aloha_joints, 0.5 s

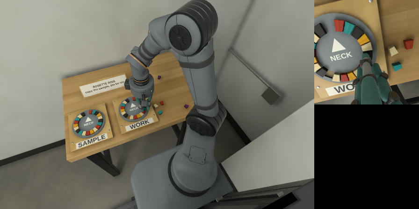R joints 40 -72 16 128 -11 42 -9, 419 47 42, 0 0 -100, 50 -87 0, 21. Torso joints 680. Base. Head -22 56. Camera 6 143 682, 52 -21 -83, -37 -93 0
[0.702, -1.260, 0.279, 2.225, -0.191, 0.734, -0.156, 0.16, 0.680, 0.000, 0.000, 0.000, -0.377, 0.974]

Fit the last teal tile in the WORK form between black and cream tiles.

[0.810, -1.285, 0.172, 2.332, -0.188, 0.745, -0.727, 0.33, 0.680, 0.000, 0.000, 0.000, -0.375, 0.971]
